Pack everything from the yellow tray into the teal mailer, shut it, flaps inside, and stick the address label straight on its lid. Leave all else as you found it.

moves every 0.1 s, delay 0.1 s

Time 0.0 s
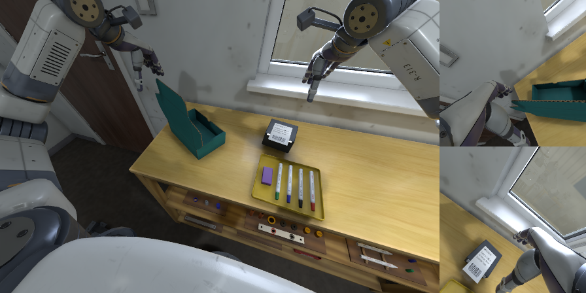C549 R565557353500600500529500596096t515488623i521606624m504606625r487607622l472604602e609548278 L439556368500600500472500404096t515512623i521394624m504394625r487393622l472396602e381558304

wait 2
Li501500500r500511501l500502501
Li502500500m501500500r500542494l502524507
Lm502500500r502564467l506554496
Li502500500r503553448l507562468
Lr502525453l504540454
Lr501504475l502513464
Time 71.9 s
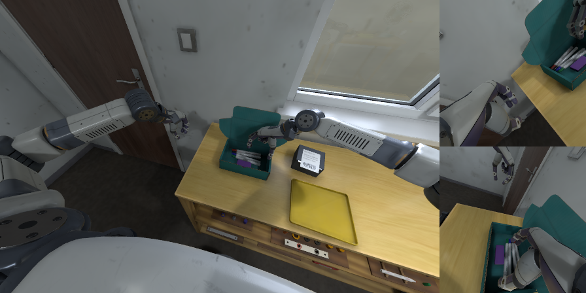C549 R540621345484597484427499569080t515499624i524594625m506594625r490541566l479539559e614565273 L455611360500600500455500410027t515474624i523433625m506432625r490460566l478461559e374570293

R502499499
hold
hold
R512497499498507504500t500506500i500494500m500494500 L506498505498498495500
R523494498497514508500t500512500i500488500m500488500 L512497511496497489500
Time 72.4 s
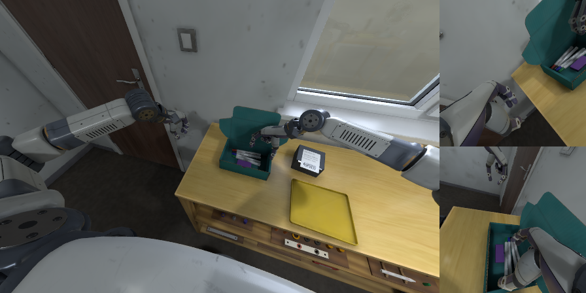C549 R541620344482597483430500572080t515499624i524594625m506594625r490541566l479539559e616564271 L455611360500600500456500410027t515474624i523433625m506432625r490460566l478461559e374570293

R531493498496518511500t500512500i500488500m500488500 L516496515495496486500
R530493498496517511500t500512500i500488500m500488500e518499475 L517496514494495486500
R530492498496517511500t500511500i500488500m500488500 L516496514494495487500
R530492498496518511500t500510500i500488500m500488500 L516496514495495486500
R529493497496518511500t500509500i500493500m500493500 L515497514495495486500
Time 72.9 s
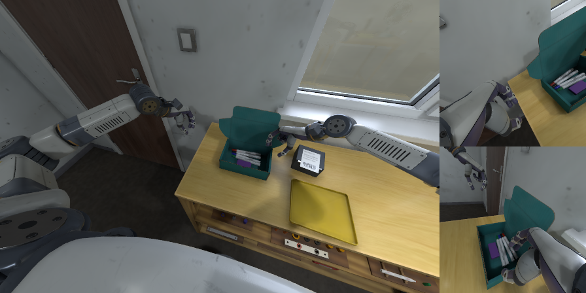C549 R555616343460590485455495589044t515516624i524575625m506575626r490541566l479539559e624564259 L463609366523597491463501407027t515474624i523433625m506432625r490460566l478461559e378574296

R529493497496517510500t500508500i500495500m500494500 L515497514495495486500
R529493497496517510500t501501500i500498500m500498500 L516497514495495486500
R529493497496518511500t501505499i499495499m500495499r500500498l500501499 L516497514496495486500
R528493498497518511500t500501500i500499500m500498500r500499500l500501500 L516497514496496486500
R526493499497518511500t500507499i500497500m500496499r500500499l500500499 L515497513496496486500
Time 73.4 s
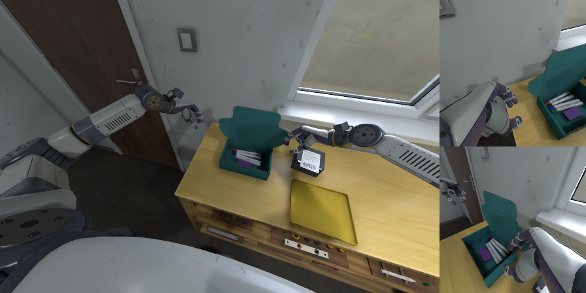C549 R568612342441580495485496599027t515525624i523567625m506567625r490541565l479539559e630565246 L472607373546588487471501404027t515474624i523433625m506432625r490460566l478461559e382578300

R523492503497518511500t500501500i500500501m500499500r500500501l500500501e506494484 L516497513496495486500
R519492507498517511500m500501500 L516498514496495486500
R514491511500517511500i500501500 L516498514497495486500
R509492515501518511500 L516498514497495486500
R505492519502518510500 L516497513497495486500
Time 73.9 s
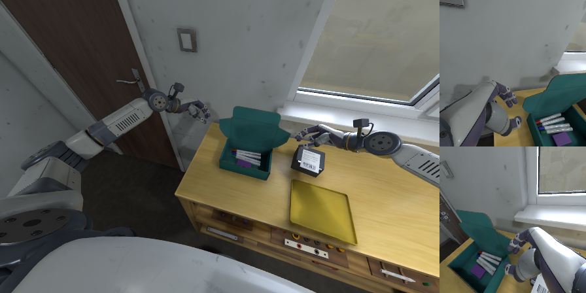C549 R577608346427568513516498599025t515527624i524567626m506567625r490540566l478539559e633564238 L481605380567573486478501402027t515474624i523433625m506432625r490460566l478461559e387584302

R502492522502518510500 L516498512497495486500
R500493520502516509500 L514499511497496487500
R499493517502513508500 L511499510498496490500
R498494515502511507500 L510498508498497491500
R500496510502507505500 L507499505499498494500
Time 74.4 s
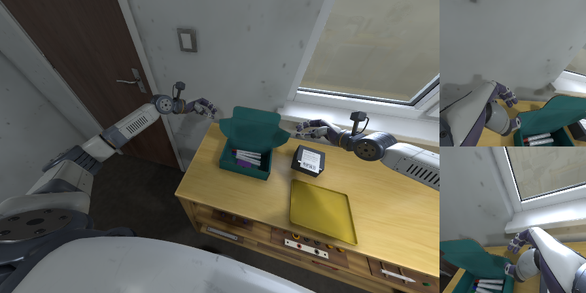C549 R578604356424555535542500591026t515526624i524567625m506567625r490540566l478539559e633558242 L489603385582556488485500401027t515474624i523433625m506432625r490460566l478461559e393591304

R501499504501504502500
hold
hold
hold
R487509505 L513509498
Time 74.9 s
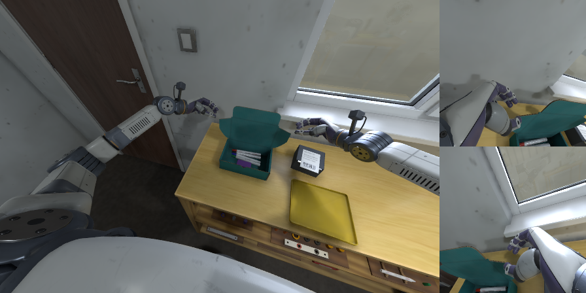C549 R578603358425553540546500589026t515526624i524567625m506567625r490540566l478539559e632562242 L490603386584553488486500401027t515474624i523433625m506432625r490460566l478461559e394592304

R474517510 L527517495
R470521513 L533521495500501500500
R477517512500501500500 L526517497
R486510507 L515510498e508503504
hold
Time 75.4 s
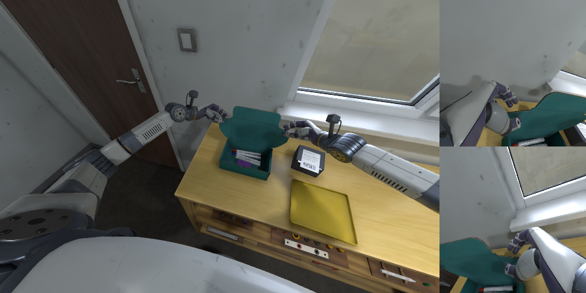C549 R567611363425553540547500588026t515526624i524567625m506567625r490540566l478539559e628572248 L501611384584553488485500401027t515474624i523433625m506432625r490460566l478461559e400597306

L500499499
hold
hold
Rt500504500i500495500m500495500 Lt500496500i500504500m500504500
hold
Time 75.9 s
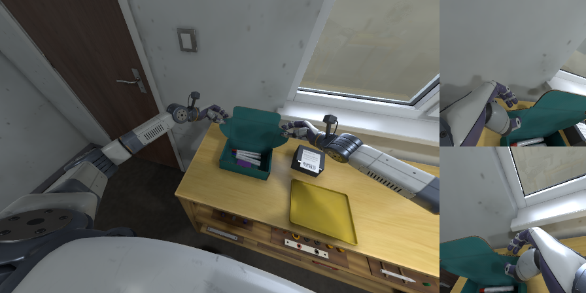C549 R567611363425553540547500588026t515527624i524567625m506567625r490540566l478539559e627574249 L502611384584553488486500401026t515474624i523433625m506432625r490460566l478461559e401596307

Ri500495500m500495500 Lm500504500
Rt500503500i500494500m500495500 Lt500497500i500504500m500504500
Rt500503500i500495500m500495500 Lt500497500i500504500m500504500
Ri500494500m500495500 Lt500497500m500504500
Rt500503501i500494500m500495500 Lt500497500i500504500m500504500
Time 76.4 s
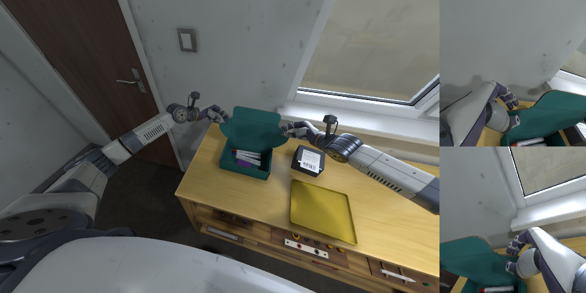C549 R567611363425553540547500588012t515532624i524558626m506559625r490540566l478539559e627574249 L502611384584553488486500401014t515468624i523439625m506439625r490460566l478461559e401596307

Rt499503500i500494500m500495500 Lt500497500i500504500m500504500
Rt499504500i500494500m500495500 Lt500497500i500504500m500504500
Rt500506500m500495500 Lt500497500i500504500m500505500
Rm500500499 Lt500496500i500504500m500504500
Rt500502499i499497499m500498499 Lt500501500i500504500m500505500
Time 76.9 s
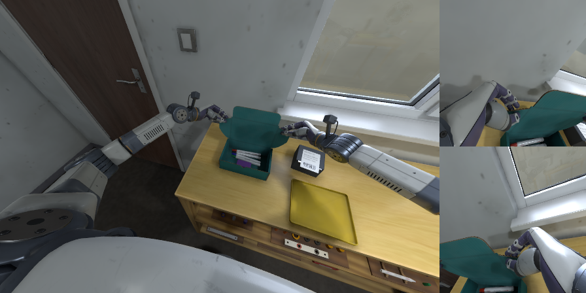C549 R567611363425553540547500588001t515536625i524551626m506553626r490540566l478539559e627574249 L502611384584553488486500401005t515465624i523445625m506445625r490460566l478461559e401596307

Rt501508497i498494498m500495497r500500499l501500499 Lt500501500i500503500m500502500
Rt502514494i497491496m499491496r500500497l501500497 Lt500494498i500502499m500502498r500500499
Rt502517493i497491496 Lt501487496i499504498m500504497r500500497l501499498
Rt502517493i498491496m499492496r500500497 Lt502483494i498505497m500506496
Rt502517494r500500497l501500498 Lm500508496r500500497l501499497
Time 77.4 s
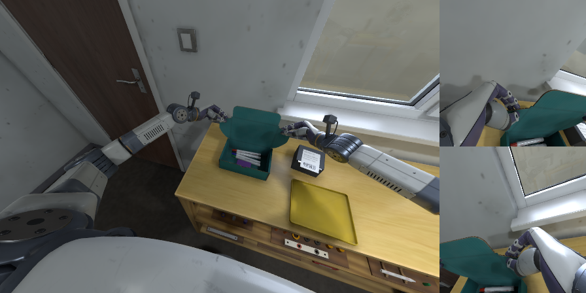C549 R567611363425553540547500588000t515538624i523550625m506552625r490540563l479539557e627574249 L502611384584553488486500401000t515462624i523448625m506447625r490460565l479461558e401596307

Rl501500498 Li499506497r500500497
Rr500500497l500500498 Lr500500497l500500498
Rr500500497l500500498 Li499506498r500500497l500500498
Lt501487495m498508496r500500497l500500498
R500500500500501500500r500501497l500501498 L499499500500498500500
R498501498500508500500 L499500498500492500500r500499497l500499498
R497501496500515500500 L499500496499485500500
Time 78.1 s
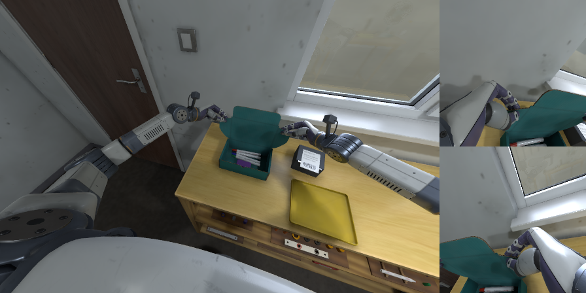C549 R567611363425553540547500588000t515537624i525549625m506551625r490540558l479540553e627574249 L502611384584553488486500401000t515461623i523449624m506447625r490460560l479460554e401596306

R497500494500520500500r499501499l500501499 L500500494500481500500
R497500495500521500500e489529498 L500501494500480500500r500499499l500499498
R497501496500521500500 L501501494500479500500
R496501496500521500500m499490495r500501499l500501499 L501501494500479500500
R495501496500521501500 L501501493500479500500i499505498m500510495r499499499
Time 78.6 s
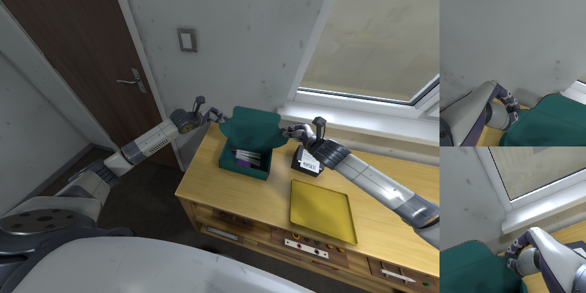C549 R566610362441553561572500570000t514538624i524549625m506553626r490542557l478541552e623589247 L502610383584553514516500401000t514461623i523449624m506446625r490459557l478458551e403605301

R494501495500521501500 L502501493499479500500
R494501495500522500500 L503501493499478500500
R493501495500522500500e476517519 L504501493499479500500
R492501496500521500500e475514522 L504501492500479500500t504488496m498513493r500499499
R491501497500520500500t505516494i497492497m500487492r500501500 L505501492500480501500
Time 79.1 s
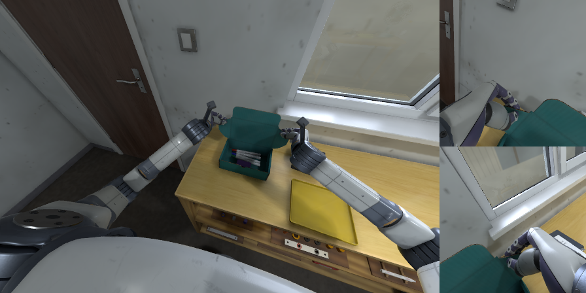C549 R565610360467553578592500540000t513538624i524549625m505554627r490542556l478542551e613599253 L501610381573553543550500414000t513461623i523449624m507444626r490458556l478458551e416619295

R489502497500520500500 L507501491500480501500
R486502497500519500500 L509501490499481500500
R479501497499514500500 L515502486499487500500e532508497
R474502496500507500500t504514495i496490496m498486493 L519502482500493500500t505489497m498515492e524505497
R475505491502502500500 L516505479502498498500
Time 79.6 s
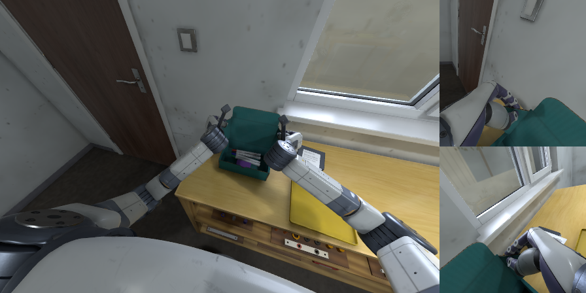C549 R562611358493553585600500509000t515540623i525551626m507554625r490543556l478542551e599606263 L503610377556553564575500434000t514460623i523448625m507445626r490457556l478458551e432625292

R481509485505500501500i496487495m498489495 L508509477503500497500i498509496m499509495
R485513480506499501500m498491496e492522481 L502513475504502496500t501486495i498508497m500506497
R488516478507499501500i496487495m499492496e490527474 L500515475505502495500
R489519479507498501500e489528470 L498518476505503495500
R489521480507498500500e490526469 L498521478505503495500t499487495m500508496
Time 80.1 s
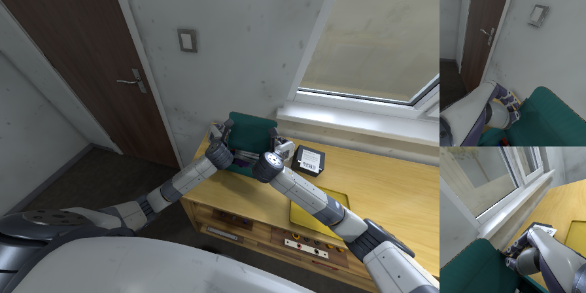C549 R555613351495545589600500505000t517538624i526551626m506551625r490543556l478542551e594614259 L504613367556545570578501437001t518462624i523444626m505448625r490457556l478458551e431630284

R491523481507499500500e489524469 L498522480504503495500
R492525482507499501500e488523468 L499524481504502496500
R493526484506499501500t499517494i498489496e488520469 L499525483504502496500t499487495i498512495
R493527485505499500500 L499526484504502497500
R494528487504499500500t498518493m499494497 L499527486503502497500i499510496e487500482
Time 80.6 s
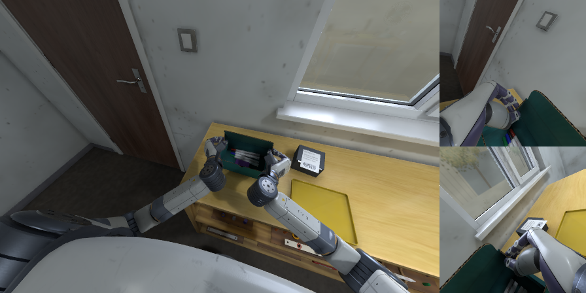C549 R552622341495532595600500506000t518536624i524550626m507550625r490543556l478542551e590625243 L501622358560533573577500436000t516462624i523445626m506448625r490457556l478458551e422633271

R494529489503499500500 L500528488502502497500
R495530492502499500500e492509482 L501529490502502498500
R495529494502499500500e488511480 L502528492501502499500
R496520497e491507486 L503518495
Li498507497m500506496
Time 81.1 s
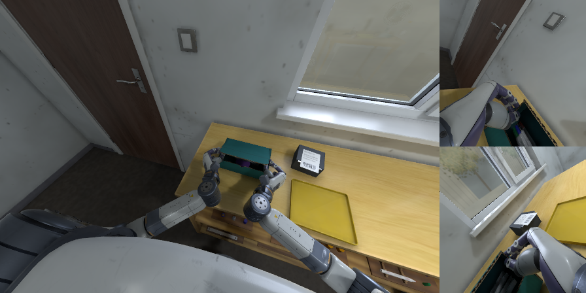C549 R550634335495525597600500505000t516536625i526550626m507550625r490543556l478542551e586630233 L499634353562526574577500436000t515462624i524446625m506449625r490457556l478458551e417633262

L504503499
R497504501 Li498509497
hold
hold
Rt499510497i497495498m499498499 Lt500493498i498505498m499503499
Rt500499500i500501500m500499500 Lt500499500i499500500m500499500
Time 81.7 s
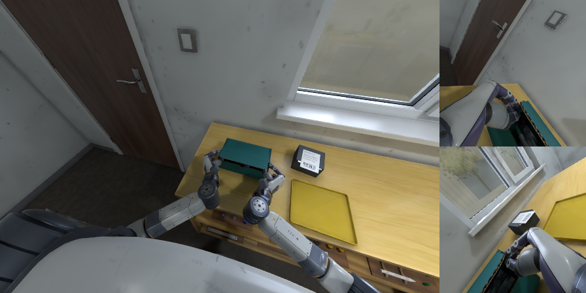C549 R550636335496524597600500505000t516536625i526550626m507550625r490543556l478542551e585631232 L499636352562526574577500436000t516462624i524446625m507448624r490457556l478458551e417633261

Rt500498500i500502501m500502500 Lt500502500i500497500m500497500
Rt500496500i500504501m501504500 L504502500500501500500t500504500i500496500m501495500
Rt500491500i500514500m501513500r500499502l500499501 Lt500509500i500493499m500489500r500501502l500501501
Rt499491499i499518498m500513500r500497503l501497503 Lt500507500i500493499m500488500r500503503l501503503
Rt499497499i498516497r500499505l500499504 Li500493499m499489500r500502506l501502505
